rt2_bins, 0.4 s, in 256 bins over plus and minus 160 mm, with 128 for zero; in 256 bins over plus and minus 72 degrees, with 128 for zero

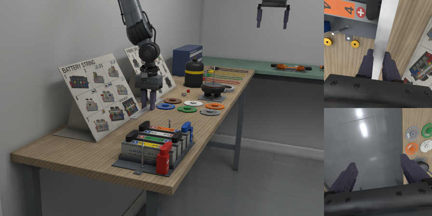R 320 18 423, 0 0 -100, 0 100 0, 94. L -40 414 117, 0 0 -100, 0 100 0, 23. Base. Camera -1301 -91 516, 90 32 -29, 34 -94 3

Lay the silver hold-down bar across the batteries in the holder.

0 128 128 128 128 128 128 0 53 80 128 128 128 128 255 128 128 128
